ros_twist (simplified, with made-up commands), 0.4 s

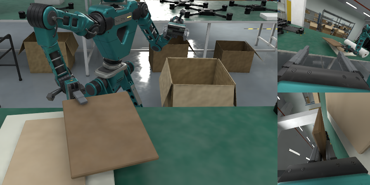R 276 -516 113, 92 -39 -9, -7 6 -100, 18. L 362 84 244, 38 -92 -7, -91 -39 13, 94. Camera 886 -1088 635, -46 73 -50, 84 54 1

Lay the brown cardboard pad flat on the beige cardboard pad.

right_twist: {linear: {x: -0.168, y: -0.171, z: -0.005}, angular: {x: 0.04, y: 0.04, z: -0.20}}
right_gripper: {position: 0.010}
left_twist: {linear: {x: 0.000, y: 0.000, z: 0.000}, angular: {x: 0.00, y: 0.00, z: 0.00}}
left_gripper: {position: 0.094}
